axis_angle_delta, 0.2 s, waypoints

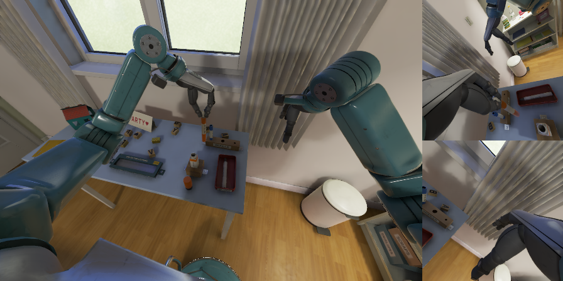R 565 -107 247, 0 0 -100, 100 0 0, 96, tips 15 -12 123, 21 106 124, 4 106 125. L 526 158 275, -2 -3 -100, -59 81 -1, 1, tips 15 -38 125, 25 -55 126, 6 -54 125. Base. Camera 167 23 547, 66 20 -73, 29 -96 0

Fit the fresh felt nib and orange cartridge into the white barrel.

right position: 0.0 0.0 -0.1
left position: -5.3 2.1 -0.5; rotation: -0.01 0.03 -1.00 15.6; gripper: 0.1; thumb: 0.4 -1.3 -0.4; index: -0.3 1.1 -0.4; middle: 0.0 0.4 -0.2
base: 0.0 0.0 0.0
